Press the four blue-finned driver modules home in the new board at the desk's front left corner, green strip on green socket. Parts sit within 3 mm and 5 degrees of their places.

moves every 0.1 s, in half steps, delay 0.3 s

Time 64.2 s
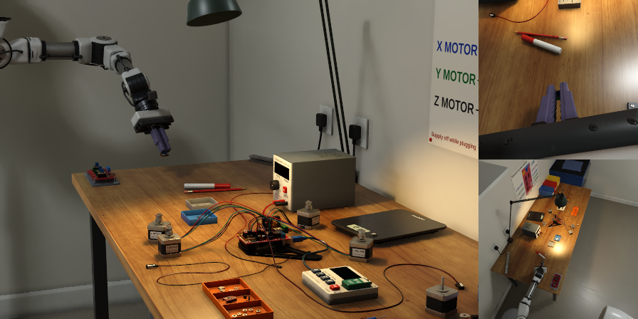C513 R440622806538575446418501443008e383559919

R372506509502522501500
R376514510500520503500
R396524508500518503500
R420536507500514503500
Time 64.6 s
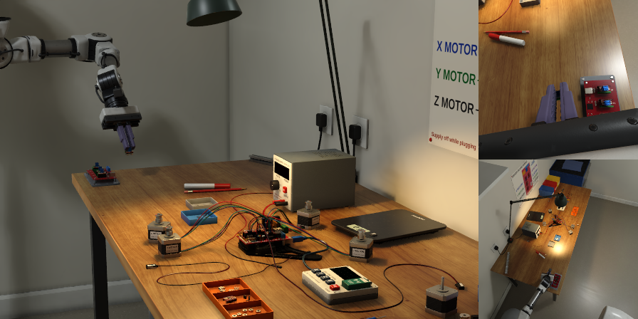C513 R414622808530576442410501456008e377557929

R453542503500512500500
R482540500500508500500
R497526500
hold
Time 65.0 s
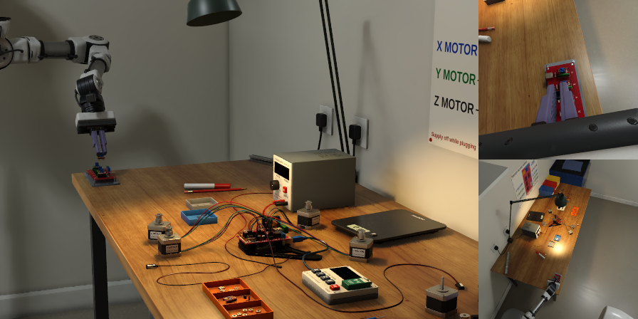C513 R397629810523576439406500465008e374562933

hold
hold
R500502500
R502506501
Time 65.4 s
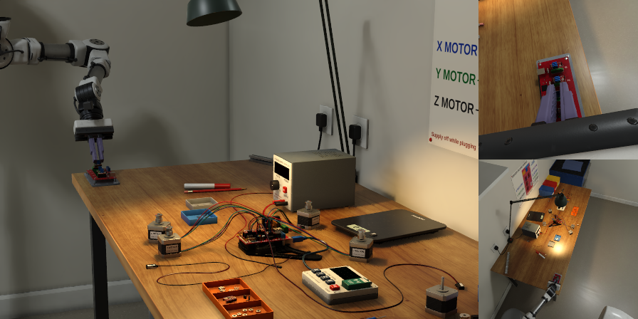C513 R396632810522576439406500467008e374563933

R502508501
R500508500
R500508500
R500508500
R500508500
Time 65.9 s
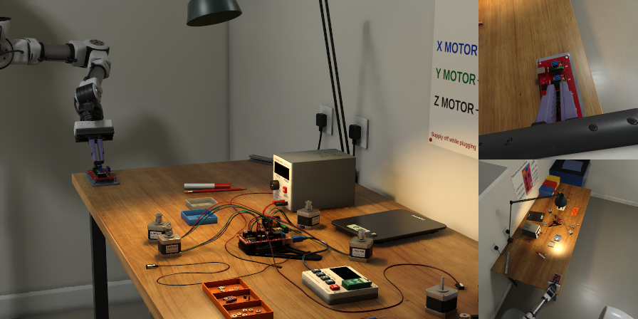C513 R396633810522576439406500467008e374564933

R500510500
hold
hold
R500504500
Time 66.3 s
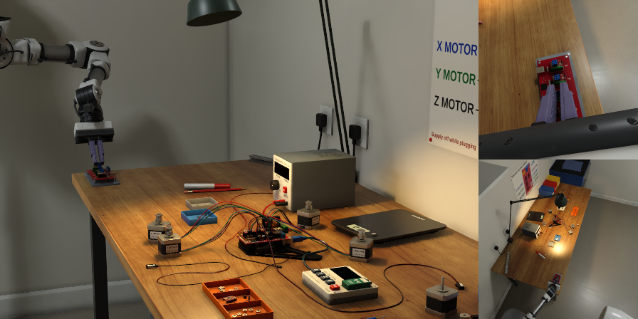C513 R396634810522575438406500467008e373565933

R500498500
R500494500
R498490499500502500500
R498492499
R500496500
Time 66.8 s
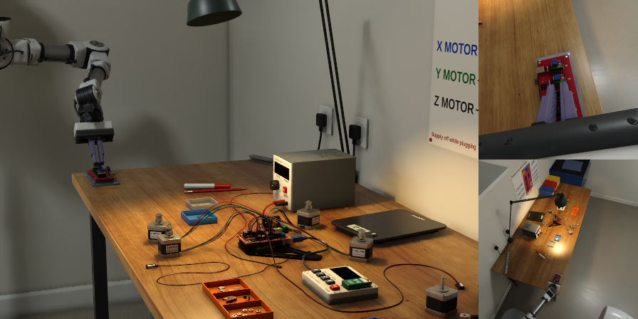C513 R396634810522576439406500467008e374564933

hold
hold
hold
R500502500
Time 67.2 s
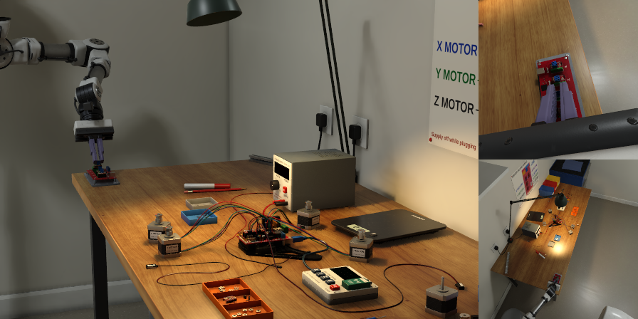C513 R396632810521576438405500467008e374563933

R500506500
R500508500
R500508500
R500508500500498500500
R500508500
R500510500
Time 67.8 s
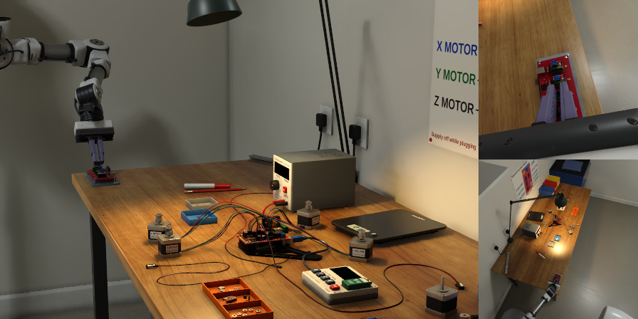C513 R396633810521576438405500468008e374564933

hold
hold
R500504500
R500498500
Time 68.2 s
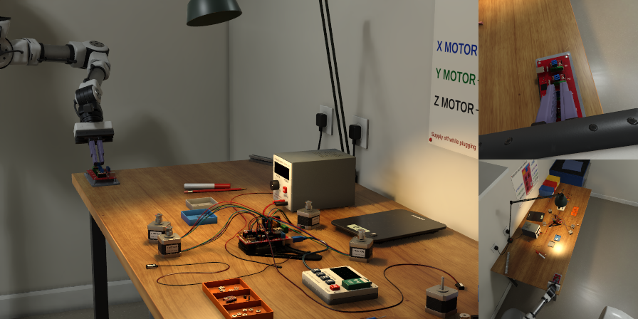C513 R396634810522575438406500467008e373565933

R500494500
R500490500
R500492500
hold
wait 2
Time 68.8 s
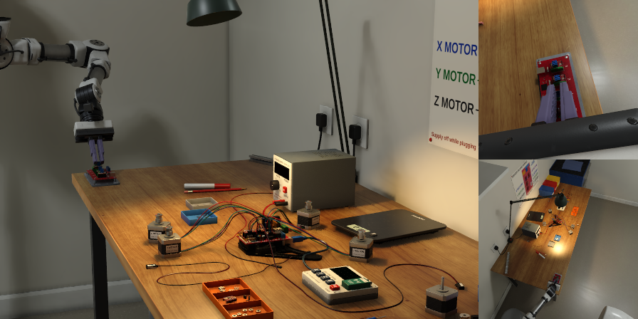C513 R396633810522576438406500467008e374563933

R498502499
R498504499
R500506500
R501508498
R501508498
R500508500
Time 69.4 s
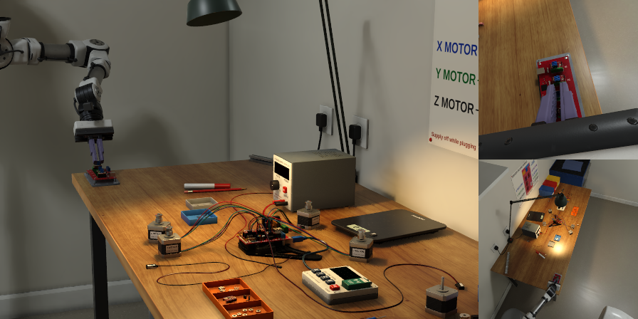C513 R396633810522576438406500467008e374564933

R502508501
hold
R500502500
hold
